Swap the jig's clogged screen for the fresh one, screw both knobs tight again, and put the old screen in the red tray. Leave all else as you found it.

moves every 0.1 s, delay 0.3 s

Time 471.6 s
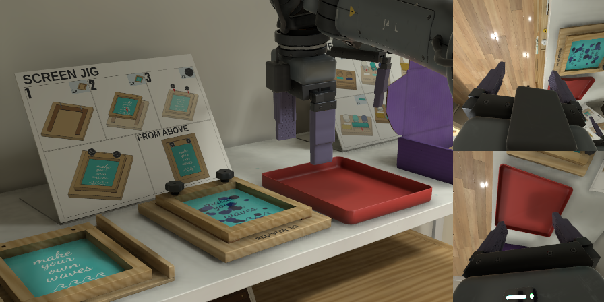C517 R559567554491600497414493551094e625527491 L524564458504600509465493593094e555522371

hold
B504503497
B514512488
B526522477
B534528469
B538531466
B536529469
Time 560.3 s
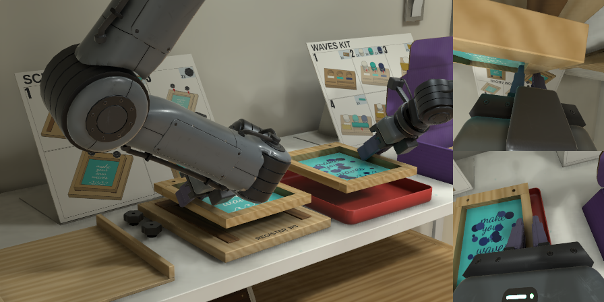C517 R572599574458564564584500555019e668513537 L480602516453560565419500441019e462537419

R500500500 L499503499
L500503500
L500504501
L500504501
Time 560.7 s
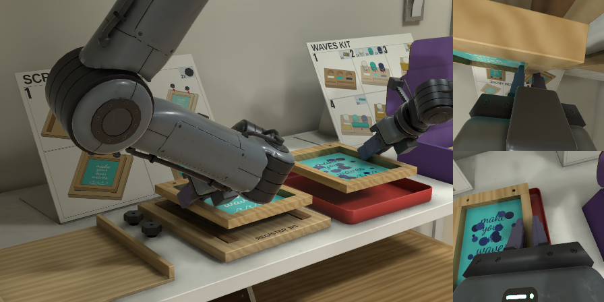C517 R573599574458564564584500555019e668513537 L481602516452561564420500440019e463538419

L500502500
hold
L500500500
hold
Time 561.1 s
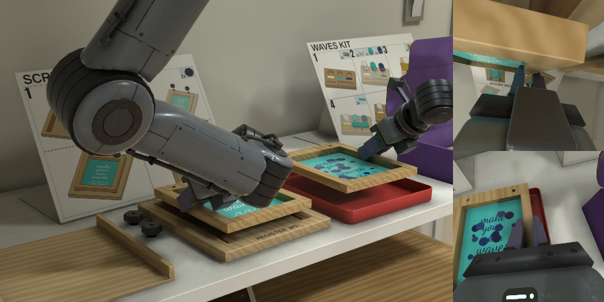C517 R573599574458564564584500555019e668513537 L480604516452561564420500440019e464538419

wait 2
L501501500
L501504500
L500506500
L500506500
L500506500500500500517
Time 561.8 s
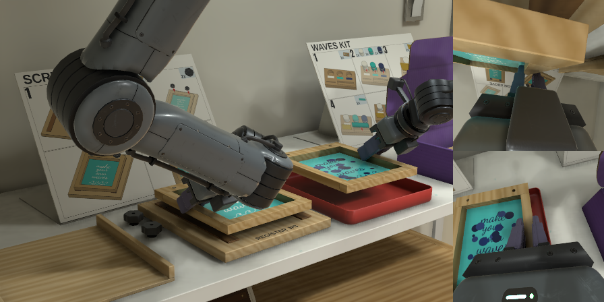C517 R573599574458564564584500555019e668513537 L481605516453561564420500440019e464538419

hold
hold
hold
hold
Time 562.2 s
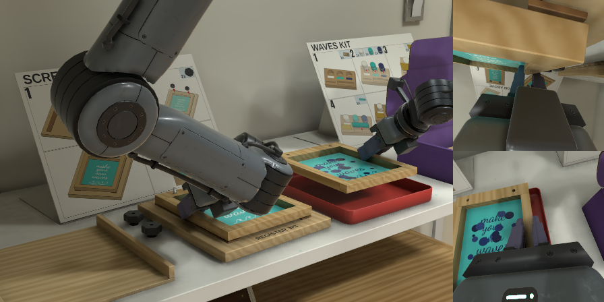C517 R573599574458564564584500555019e668513537 L481608516452561564420500440019e465539419

hold
hold
hold
L500489500
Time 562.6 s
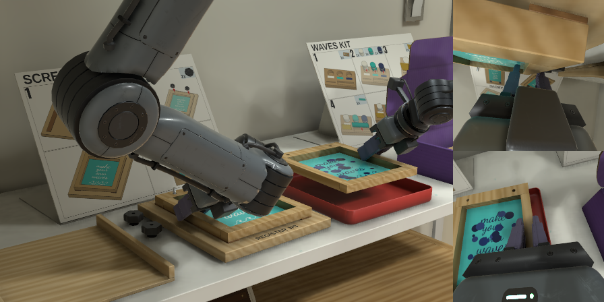C517 R573599574458564564584500555019e668513537 L481608516452561564420500440036e465539419

L499478501500501499514
L495474502496507497500
L490473502492512495500
L488478501491513495500
L490488500490513496500
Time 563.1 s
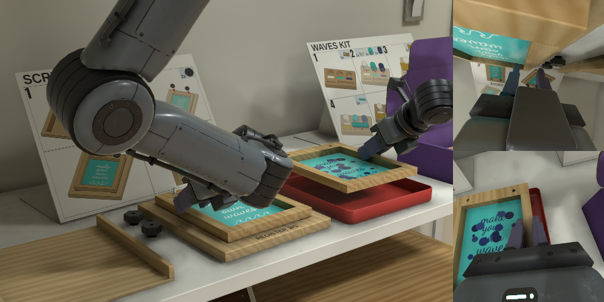C517 R573599574458564564584500555019e668513537 L481603516453561564419501441036e463538419

L491494500490513496500
L490494500490513496500
L489494499490513496500e485479501
L489495498490513496500e484478509
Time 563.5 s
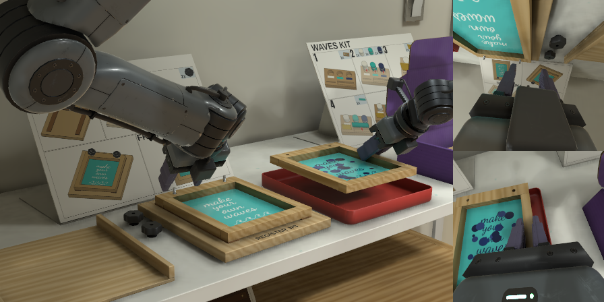C517 R572599574458564564584500555019e668513537 L476594516469572562410499457050e449523411

L487496498488510495500e485480517
L482496499484504494500e489486529
L477495501480500495500e491489540
L476496501480493495500e495491545
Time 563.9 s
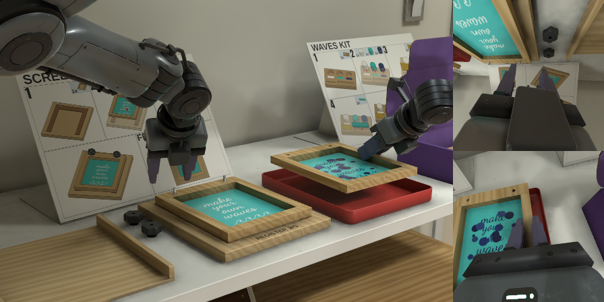C517 R573599574458564564584500555019e668513537 L472592516483580557404499473050e442514411

L482502502484474494500e503502543
L488509503489457495500
L493512505492450495500e512510541
L494511506494449494500e507495543
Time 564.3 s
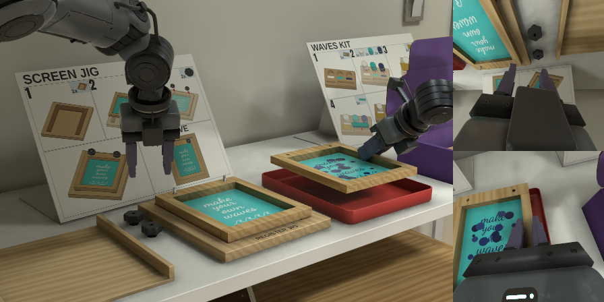C517 R572599574458564564584500555019e668513537 L463589516492594533403501475050e438508426

L493511506495449493500e503483541
L493511505496449493500e502480536
L494510505498450493500e502483527
L495509506499452492500e503491518
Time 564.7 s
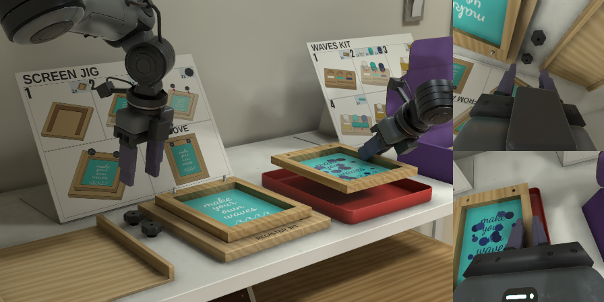C517 R573599574458564564584500555019e668513537 L459594518485598512443502418050e442510443

L496509507501457493500e504500509
L497509506502464495500
L499512504502474496500
L499516503501483497500
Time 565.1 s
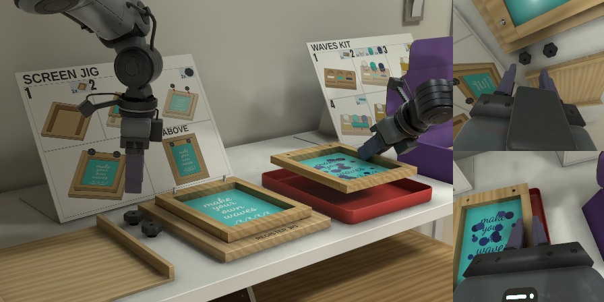C517 R573599574458564564584500555019e668513537 L456598521493600499517501401050e443503455

L499516501500491499500
L500512501
L500507501501500500500
hold
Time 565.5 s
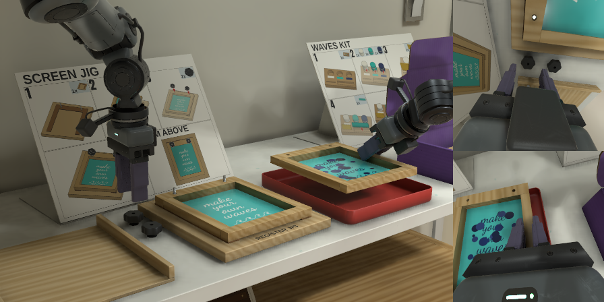C517 R573599574458564564584500555019e668513537 L455604523500600500557500418050e445507456

hold
hold
hold
L500509499499500500500
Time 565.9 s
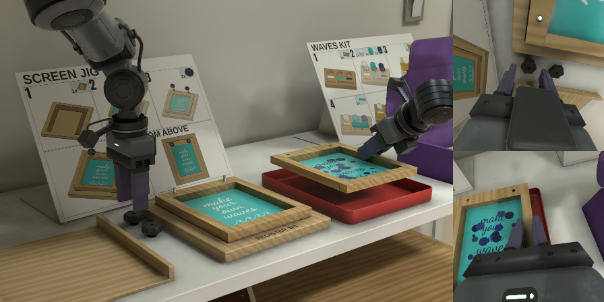C517 R573599574458564564584500555019e668513537 L455608523500600500559500419050e446509456

L500518499
L501519499
L501514500
L500508500
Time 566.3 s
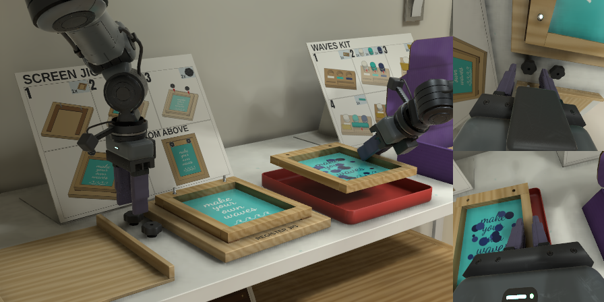C517 R572599574458564564584500555019e668513537 L455610523500600500559500419050e446509457

hold
hold
L500500500500500500460
L500500500500500500460
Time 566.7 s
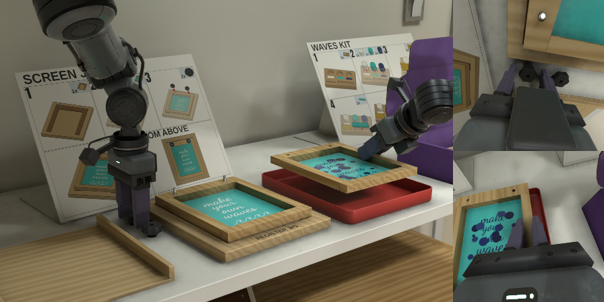C517 R573599574458564564584500555019e668513537 L455616523500600500559500419050e449512458

L500500500500500500460
L500500500500500500460
L500500500500500500465
hold
hold
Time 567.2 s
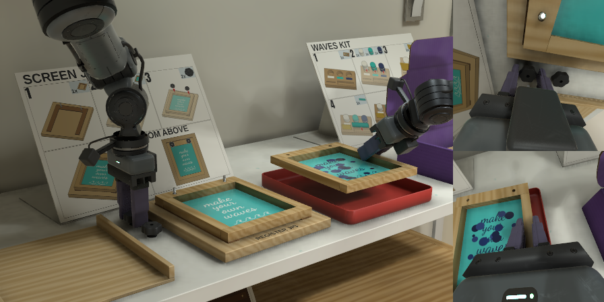C517 R573599574458564564584500555019e668513537 L455616523500600500559500419041e449512458

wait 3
L500488500
L501475501500499500500
L503464504500495501500
L510461508500489500500e493485503
L522467517500474500500e499481518
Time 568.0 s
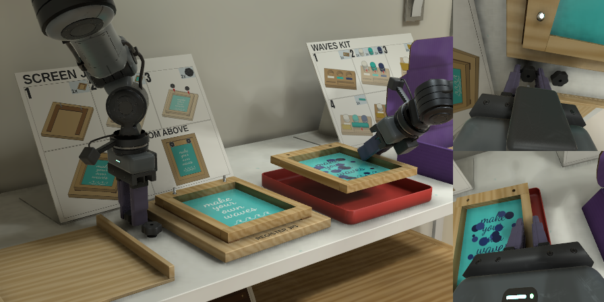C517 R573599574458564564584500555019e668513537 L455614522500600500559500419034e448511457

L533477526499459500500e508481532
L541485531499452499500e517487538
L543489532500450499500e522486540
L542491531500449500500e525485540
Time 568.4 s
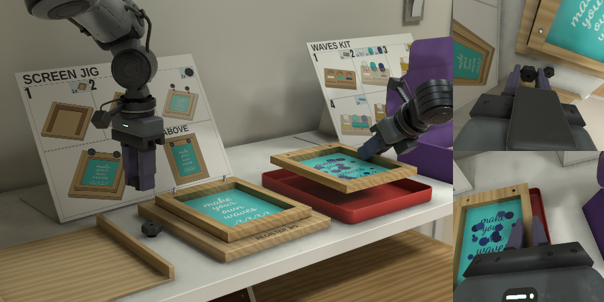C517 R572600574458564564584500555019e668513537 L460598526499600500575501434034e445504460

L541491531500449500500e528487538
L539492529500453500500e530490533
L534493526500458500500e530497527
L527497521500466500500e526504518
